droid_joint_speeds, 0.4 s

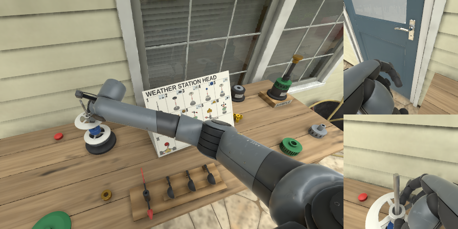R joints 59 13 -54 71 39 -53 74, 674 163 932, -9 55 -83, 100 5 -7, 13, tips 18 26 108, 26 65 110, 6 45 64, -13 42 57. L joints -40 66 58 105 82 -68 50, 396 656 1084, 40 -41 -82, -61 -79 10, 24, tips 17 -18 107, 26 -74 109, 6 -43 75, -13 -40 67. Torso joints 645. Base. Head -17 44. Camera 129 -23 1403, 69 -21 -70, -29 -96 0

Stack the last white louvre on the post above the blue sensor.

[-0.06, -0.03, -0.13, -0.12, -0.04, 0.19, 0.03, 1.00, 0.000, 0.000, 0.000, 0.000, 0.000, 0.000, 0.000, 0.000, 0.000, 0.000, 0.000, 0.000, 0.00, 0.00, 0.01, 0.00, 0.00, -0.01, 0.00, 0.75, 0.000, 0.000, 0.000, 0.000, 0.000, 0.000, 0.000, 0.000, 0.000, 0.000, 0.000, 0.000, -0.003, 0.000, 0.000, 0.000, 0.00, 0.00]
